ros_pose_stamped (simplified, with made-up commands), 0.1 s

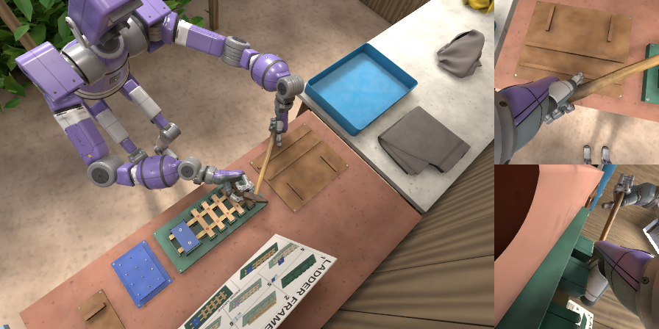R 752 -14 853, 97 -21 -15, 22 98 4, 0, tips 18 36 107, 19 54 108, 7 44 65, -10 42 58. L 620 228 846, -46 -53 -71, -67 -31 67, 0, tips 64 -96 79, 22 -38 63, 5 -42 53, -12 -40 52. Base. Camera 896 -287 1770, -23 36 -90, 75 66 8
right_pose: {position: {x: 0.7520, y: -0.0142, z: 0.8527}, orientation: {x: 0.097, y: 0.752, z: -0.054, w: 0.650}}
right_gripper: {position: 0.0000}
right_thumb: {thumb_x: 0.0178, thumb_y: 0.0365, thumb_z: 0.1067}
right_index: {index_x: 0.0194, index_y: 0.0544, index_z: 0.1083}
right_middle: {middle_x: 0.0069, middle_y: 0.0442, middle_z: 0.0651}
right_ring: {ring_x: -0.0100, ring_y: 0.0421, ring_z: 0.0575}
left_pose: {position: {x: 0.6196, y: 0.2279, z: 0.8458}, orientation: {x: 0.807, y: -0.452, z: -0.078, w: 0.372}}
left_gripper: {position: 0.0000}
left_thumb: {thumb_x: 0.0642, thumb_y: -0.0961, thumb_z: 0.0788}
left_index: {index_x: 0.0218, index_y: -0.0379, index_z: 0.0633}
left_middle: {middle_x: 0.0054, middle_y: -0.0424, middle_z: 0.0529}
left_ring: {ring_x: -0.0124, ring_y: -0.0401, ring_z: 0.0517}
base: {forward: 0.0000, left: 0.0000, turn_left: 0.000}

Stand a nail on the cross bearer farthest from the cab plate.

right_pose: {position: {x: 0.7521, y: -0.0143, z: 0.8531}, orientation: {x: 0.097, y: 0.752, z: -0.054, w: 0.650}}
right_gripper: {position: 0.0080}
right_thumb: {thumb_x: 0.0175, thumb_y: 0.0303, thumb_z: 0.1072}
right_index: {index_x: 0.0184, index_y: 0.0628, index_z: 0.1083}
right_middle: {middle_x: 0.0059, middle_y: 0.0441, middle_z: 0.0714}
right_ring: {ring_x: -0.0100, ring_y: 0.0410, ring_z: 0.0632}
left_pose: {position: {x: 0.6199, y: 0.2282, z: 0.8461}, orientation: {x: 0.807, y: -0.453, z: -0.076, w: 0.372}}
left_thumb: {thumb_x: 0.0641, thumb_y: -0.0954, thumb_z: 0.0799}
left_index: {index_x: 0.0218, index_y: -0.0382, index_z: 0.0601}
left_middle: {middle_x: 0.0051, middle_y: -0.0447, middle_z: 0.0522}
left_ring: {ring_x: -0.0128, ring_y: -0.0410, ring_z: 0.0500}
base: {forward: 0.0000, left: -0.0002, turn_left: 0.000}
